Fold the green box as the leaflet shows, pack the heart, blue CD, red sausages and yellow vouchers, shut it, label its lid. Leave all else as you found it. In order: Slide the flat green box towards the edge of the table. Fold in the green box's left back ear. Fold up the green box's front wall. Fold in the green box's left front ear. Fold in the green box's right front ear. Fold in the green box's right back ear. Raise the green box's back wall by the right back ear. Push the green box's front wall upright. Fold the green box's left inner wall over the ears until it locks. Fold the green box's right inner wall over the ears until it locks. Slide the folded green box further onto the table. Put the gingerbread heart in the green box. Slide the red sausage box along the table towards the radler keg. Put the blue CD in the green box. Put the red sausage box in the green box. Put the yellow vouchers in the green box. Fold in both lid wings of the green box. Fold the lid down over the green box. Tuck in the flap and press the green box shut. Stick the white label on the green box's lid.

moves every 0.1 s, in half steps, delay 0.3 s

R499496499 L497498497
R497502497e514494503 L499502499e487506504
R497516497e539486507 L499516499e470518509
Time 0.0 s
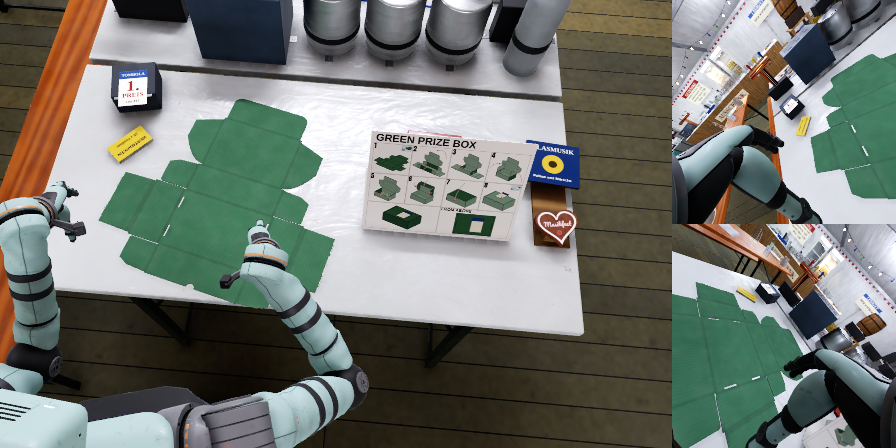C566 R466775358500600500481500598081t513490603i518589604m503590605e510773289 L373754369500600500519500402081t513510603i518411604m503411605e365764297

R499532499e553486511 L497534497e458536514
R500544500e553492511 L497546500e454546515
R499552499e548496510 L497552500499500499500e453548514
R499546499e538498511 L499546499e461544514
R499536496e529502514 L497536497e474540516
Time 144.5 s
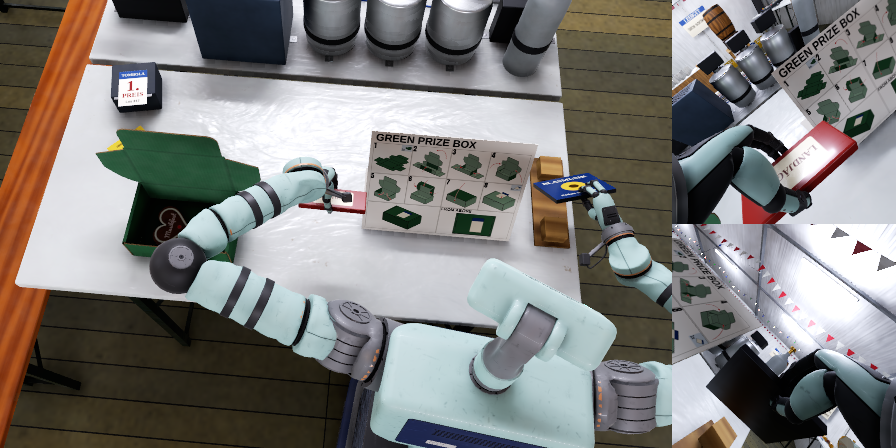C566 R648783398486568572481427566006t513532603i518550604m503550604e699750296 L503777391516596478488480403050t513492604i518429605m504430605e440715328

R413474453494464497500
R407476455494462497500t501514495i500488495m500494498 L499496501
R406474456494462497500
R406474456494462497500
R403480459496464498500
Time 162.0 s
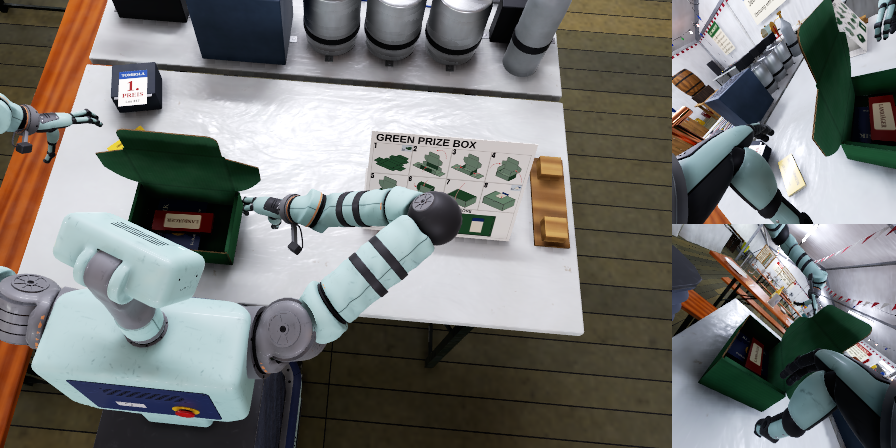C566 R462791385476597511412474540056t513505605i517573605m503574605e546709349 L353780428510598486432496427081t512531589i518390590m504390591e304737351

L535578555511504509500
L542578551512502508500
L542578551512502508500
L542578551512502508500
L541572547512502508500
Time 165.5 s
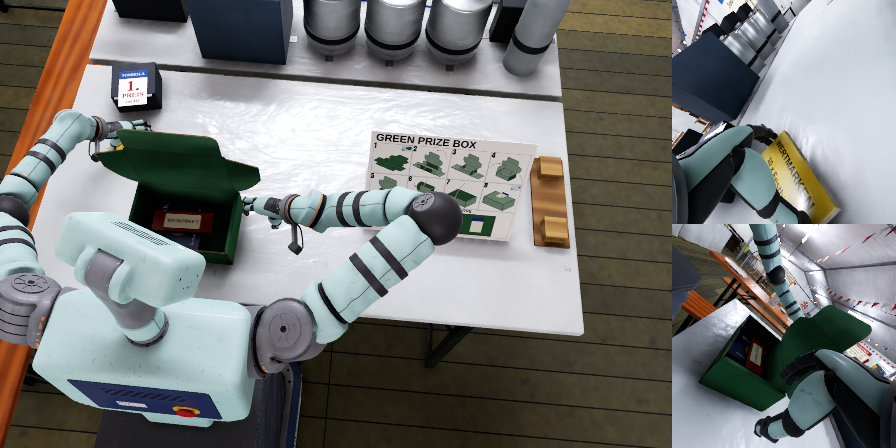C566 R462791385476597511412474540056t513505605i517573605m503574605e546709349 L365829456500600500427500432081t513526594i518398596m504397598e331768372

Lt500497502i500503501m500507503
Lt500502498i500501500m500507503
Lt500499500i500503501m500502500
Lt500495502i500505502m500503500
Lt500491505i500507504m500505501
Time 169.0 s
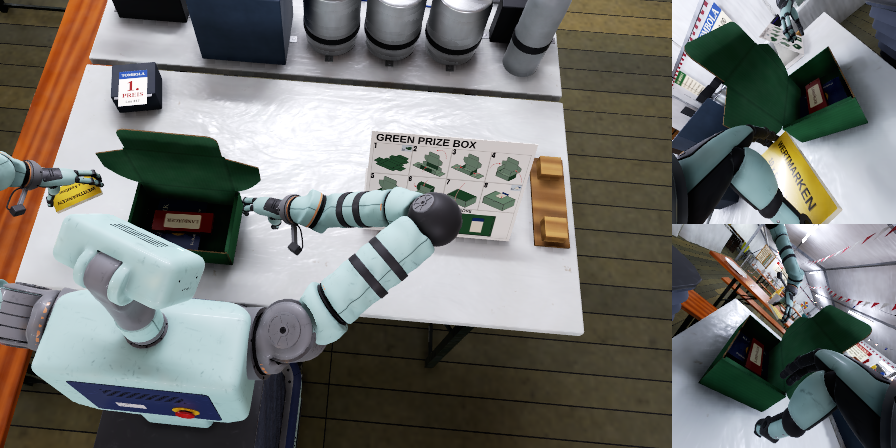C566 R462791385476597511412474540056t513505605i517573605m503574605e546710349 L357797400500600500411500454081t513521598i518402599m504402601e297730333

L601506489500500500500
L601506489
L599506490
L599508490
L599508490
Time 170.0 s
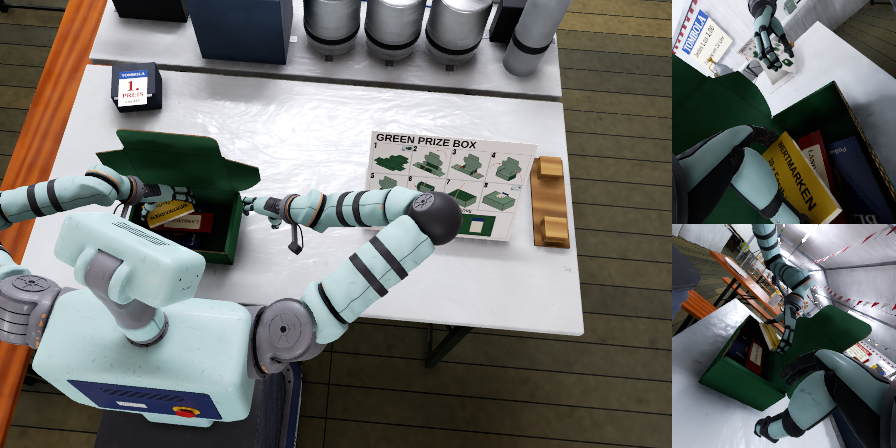C566 R462791385476597511412474540056t513505605i517573605m503574605e546709349 L407803395500600500410500457081t513521598i518402599m504402601e315759362

hold
Li499509504
L499498499
hold
L497498497
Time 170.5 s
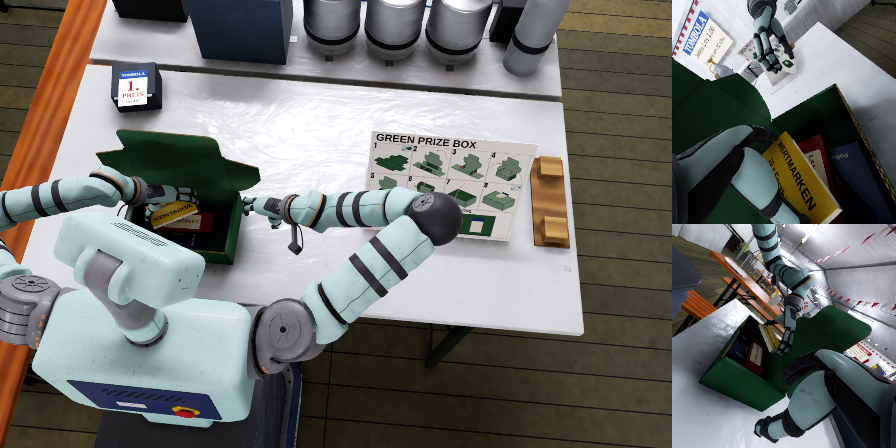C566 R462791385476597511412474540056t513505605i517573605m503574605e546710349 L408803395500600500410500457081t513521598i518402599m504402601e317761363

hold
hold
hold
L501530499
L501562499
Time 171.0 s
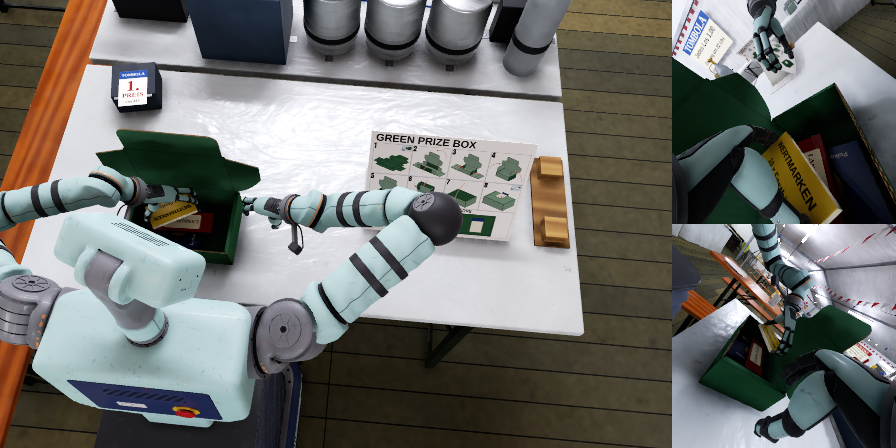C566 R462791385476597511412474540056t513505605i517573605m503574605e546709349 L407803395500600500410500457081t513521598i518402599m503402601e316760363

L500562497500502500500
L500548497
L500534497
L500520497
L499508499
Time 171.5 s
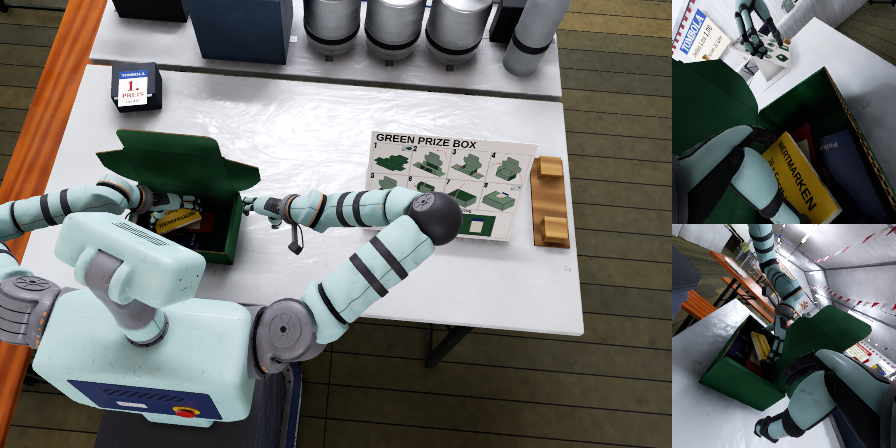C566 R462791385476597511412474540056t513505605i517573605m503574605e546709349 L408816395500600499409500458081t513521598i518402599m503402601e318768360

hold
hold
Lt497498501i500507503m501506502
Lt500499500i500502501m500502500
Lt500501500i500499500m500499500
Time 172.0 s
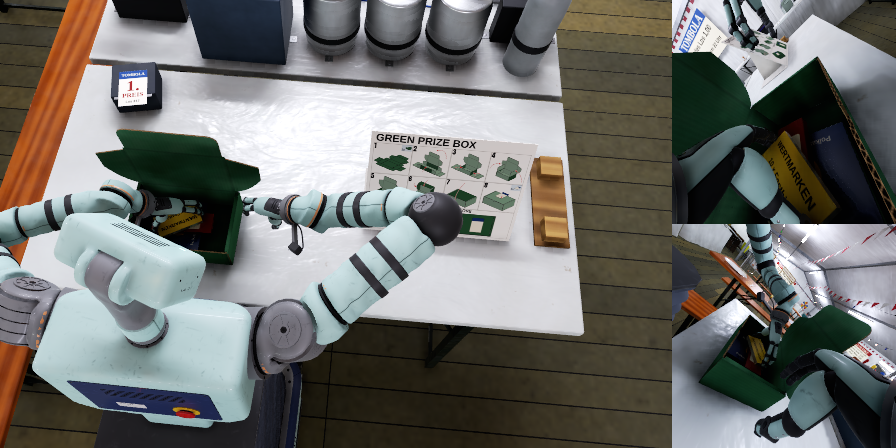C566 R462791385476597511412474540056t513505605i517573605m503574605e546710349 L408818395500600500409500458081t513521598i517401599m503402601e318770359

Lt500501499i500499499m500499499
Lt497502499i500499499m500499499
Lt501503498i500499499m500498498
Lt499505496i500494495m500494495
Lt500508491i500490491m500490492
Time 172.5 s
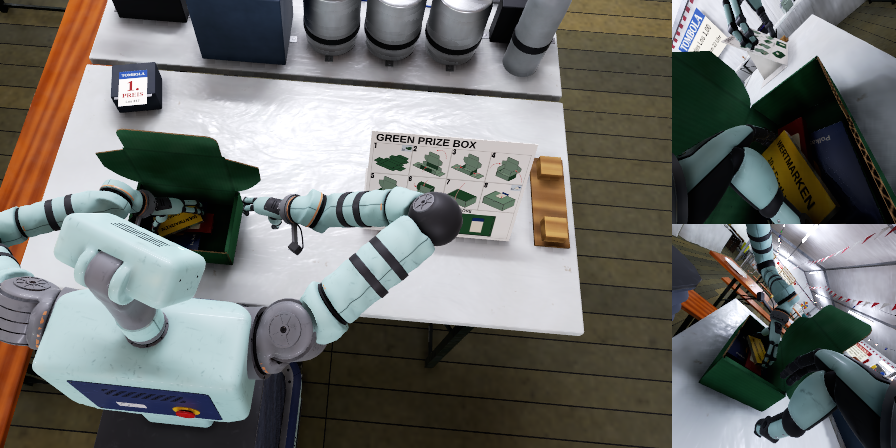C566 R462791385476597511412474540056t513505605i517573605m503574605e546710349 L408819395500600500409500458081t513523597i518399598m503400600e318770359

Lt500506493i500493493
Lt500503497i500497497
L500496497
L501488499
L501480499
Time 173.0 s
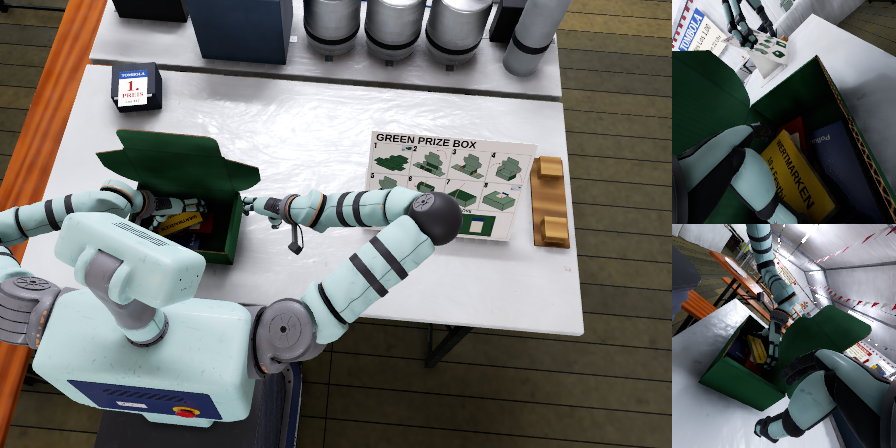C566 R462791385476597511412474540056t513505605i517573605m503574605e546709349 L408819395500600500409500458081t513531589i518390590m503390592e318770359

L499478499
L499472499
L500440497
L500416497
L500440497
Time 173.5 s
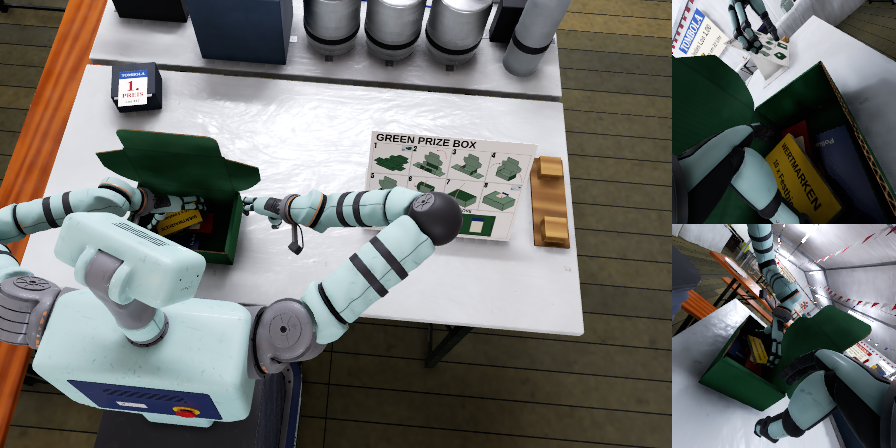C566 R462791385476597511412474540056t513505605i517573605m503574605e546709349 L407815395500600500410500457081t512531590i518391590m503390592e318768360

hold
hold
hold
B497502500
L500496497 B488508500
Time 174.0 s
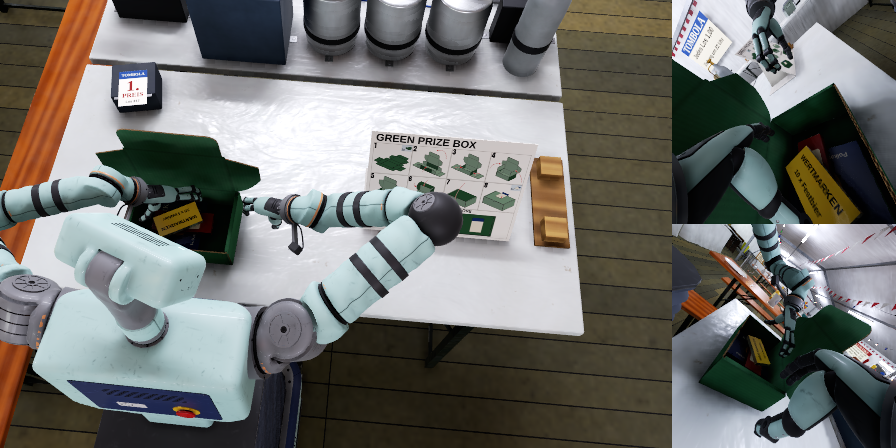C566 R462791385476597511412474540056t513505605i517573605m503574605e546710349 L408803395500600500409500457081t512531590i518391590m503390592e316760363

B476516501
B465523501
B457528501
B452531502
B452532502
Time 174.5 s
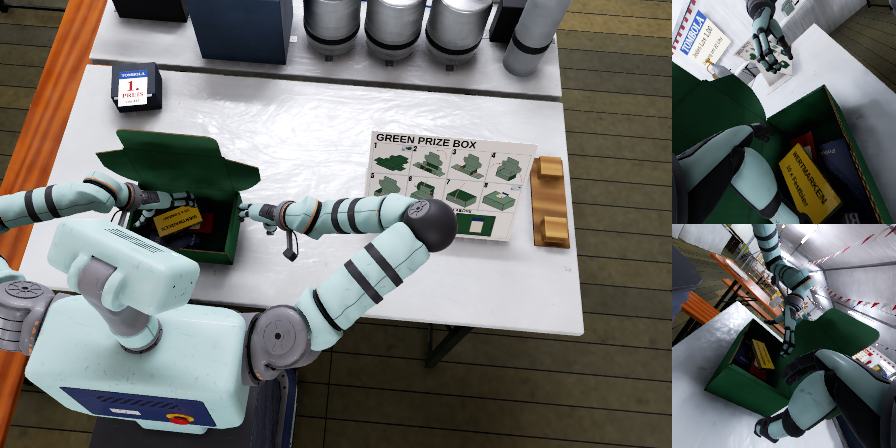C566 R456792377476596511412474540056t513505605i517573605m503574605e539709340 L401803386500600499410499457081t512531590i518391590m503390592e309760354

B457529501
B465524501
B474517501
B486509500
hold
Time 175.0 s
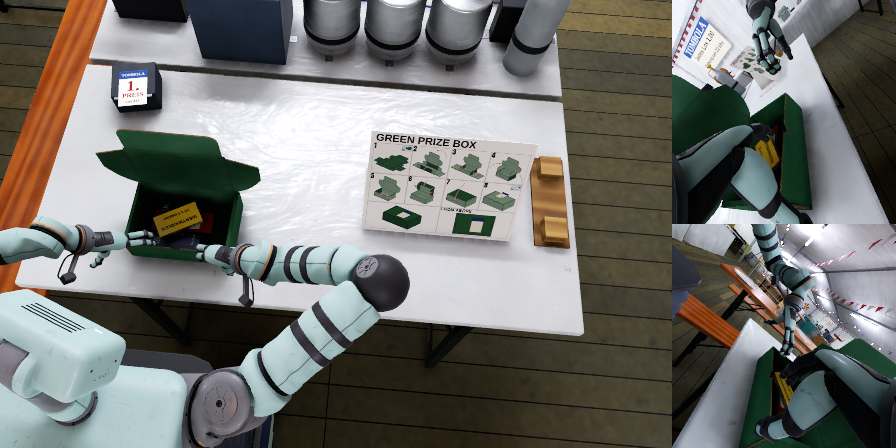C566 R437791355477597511412474540056t513505605i517573605m503574605e523710322 L383802364500600500410500457081t512531590i518391590m503390592e294760334

hold
hold
hold
hold
R510494505494510508500t500503500i501496500m500497500 L487490509495490491500t500497503i500504503m500504503
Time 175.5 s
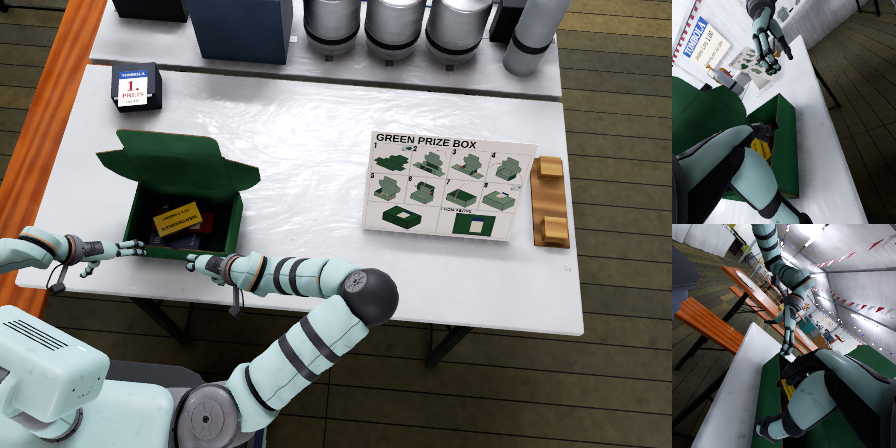C566 R435792352476597510412474540056t513505605i517573605m503574605e518710315 L380803361500600499410500457081t512531590i518391590m503390592e289760328

R526496522487522518500t500508500i501495500m500495500 L482488530488478481500t500491507i500509507m500510507
R533498530484526521500t500510500i500494500 L480488540487474477500t500489508i500512509m500513509
R533498530484526521500t500504500i500495500m500495500 L479488539488476478500t500490506i500512508m500512508
R533496527484524521500t500503500i500495500m500495500 L476486536488476478500t500494504i500513508m500512507
R532496525485524522500t500499500i500499500m500499500 L476484536487474477500t500496502i500512506m500512505
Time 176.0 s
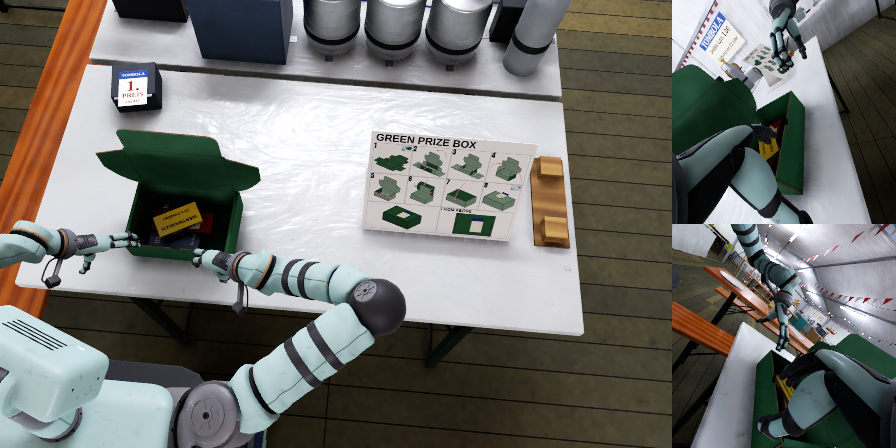C566 R438791355468594506421469553046t513511605i518569605m503570605e523715310 L377801365512599493416506445081t513524595i518398596m503398598e286759324

R531496528485526522500t500505499i500497500m500499499 L473486539487474477500t500496502i500513504m500512503
R535494533484526521500t500501500i500498500m500498500 L473486541488476478500t500495503i500512502m500511501
R539494540484526521500t500502500 L471484546488476478500t500493503i500510500m500511500
R542494543484526521500t500506499i500495499m500496499 L467484550487474480500t500493503i500511500m500512500
R543492544485526522500t499500500i500501500m500499500 L462482554487474480500t500490502i500512500m500512500
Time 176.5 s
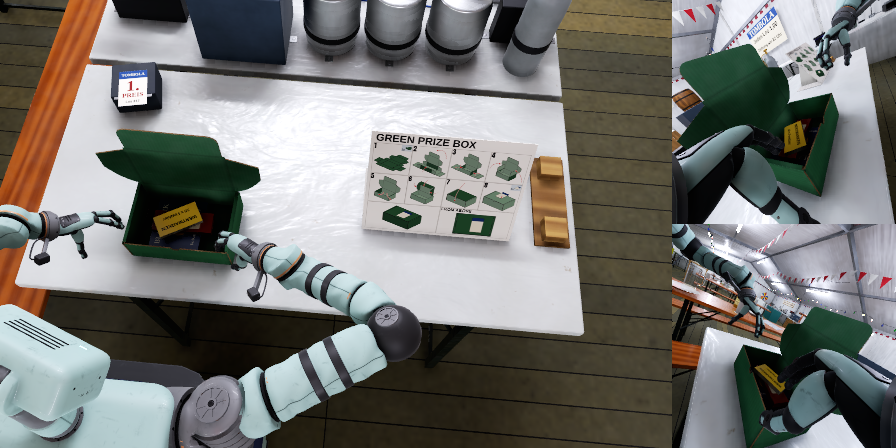C566 R447790363450587501443466575038t513515604i518564605m503566605e529725303 L371797376535593487434514426081t513515601i518418605m504416605e282759319

R543490544485524522500t500499500i500501500 L461480555488476478500t500491501i500512500m500512500
R543490544484524521500 L462480556487476477500t500490501i500505500m500505500
R541492544484526521500 L465482557487474477500t500488500i500504500m500505500
R535492547484526521500t500499500 L471484551488474478500t500487500m500503500
R531492548485526519500 L478484547488474478500t500488500
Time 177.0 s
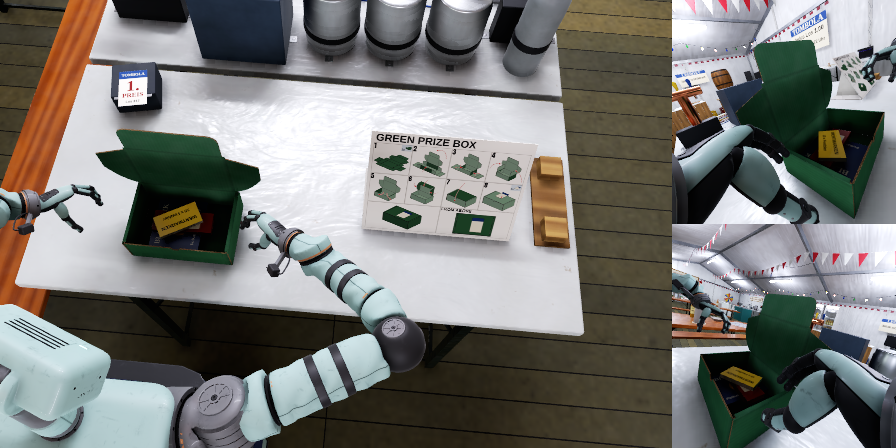C566 R459788376434575502469471590036t513516604i518563605m503564605e531730300 L361793391557581486456515411056t513502604i517434605m504433605e282760319

R523492549485526519500 L485486543488474478500t500498500i500503500
R516492550484526521500 L491488541488474478500t500495500i500505500m500503500
R515492552484526521500 L496488539488474478500i501500500m500501500
R512494551485526519500 L498488537487476480500i500501500m500501500
R512494551485526519500 L499488534487476480500i500498500m500499500
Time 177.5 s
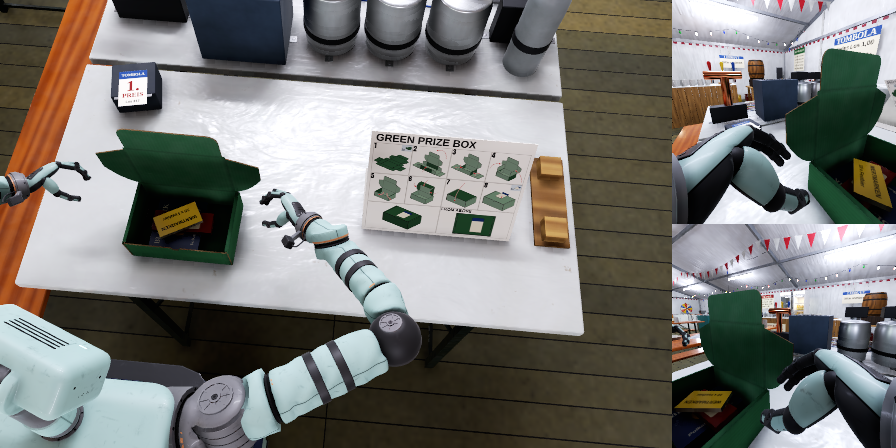C566 R466787390422561508497483598036t513515604i518563605m503564605e529732304 L356789405575566493482510402040t513490604i517438605m504436605e284762321

R512492551485526522500 L500488535488474478500t500499500
R509492551484526521500 L500488535488474478500t500499500
R508494547485524519500 L502488531488476478500i500499500
R504494528491516511500 L501492518493486487500
hold
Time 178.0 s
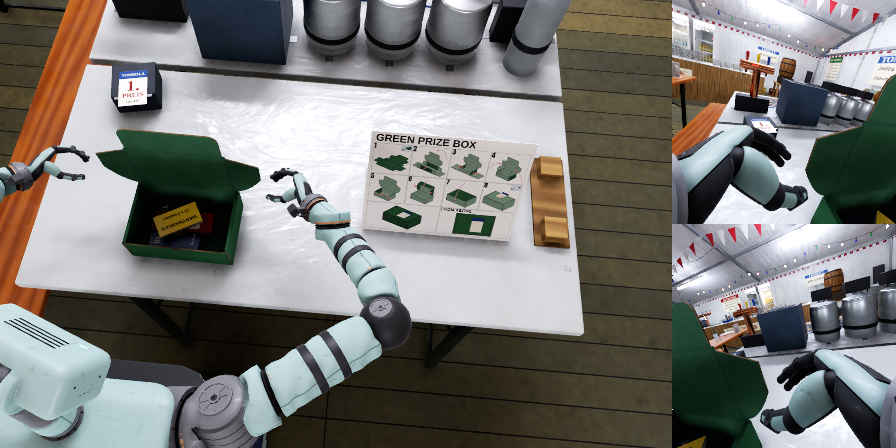C566 R469785404414548518520498598036t513515604i518563605m503564605e526734310 L356786415586550503504500400036t513486604i518437605m504437605e286763324

R500496497 L500494497500498500500
L499494496
hold
hold
hold
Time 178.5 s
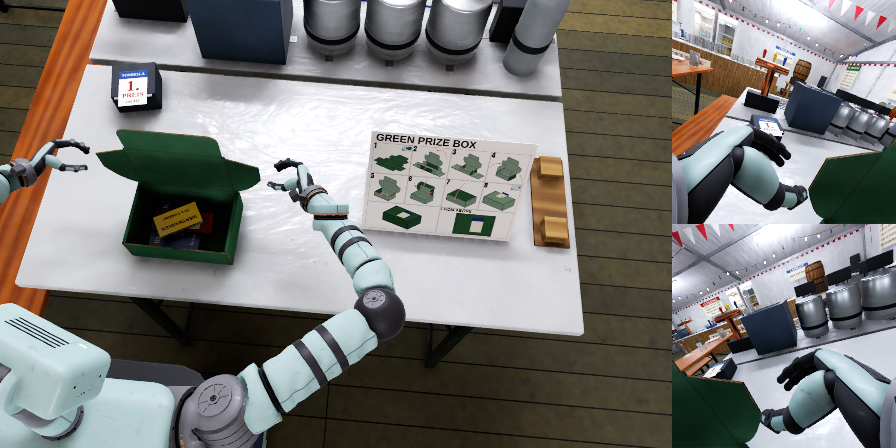C566 R470785410413544524529506596036t513515604i518563605m503564605e524734314 L357785419590543509513494401036t513485604i518436605m504437605e288762325

hold
R497496497
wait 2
R500498497
hold
R483498499503504500500t500506500i500495500m500494500 L517498498503498500500t500495500i500506500m500505500
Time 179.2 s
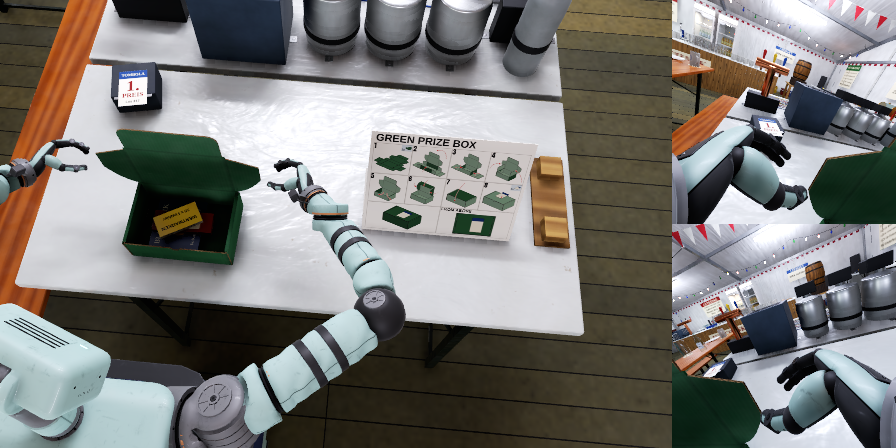C566 R470785410413544524529506596036t513515604i518563605m503564605e524735314 L357785419590544509513494401036t513485604i518436605m504437605e288762325

R456500502507510502500t500511500i500490500m500489500 L544500498506492500500t500489500i500511500m500511500
R443500503507516502500t500512500i500489500m500488500 L557500494506486500500t500489500i500512500m500512500e515498519
R448498502504522499500t500502500i500499500m500499500 L558498490503482500500t500491500i500506500m500505500e527544505
R453496499501526499500i500500501m500499500e483578499 L551496491500476500500t500497500i500504500m500504500
R460496498500530500500t500503500i500497500m500497500e476572503 L540494493500470500500t500497500
R465496497501536499500t500503499i500497499m501497499e469574507 L533496494503464500500t500498499i500504499m500502499
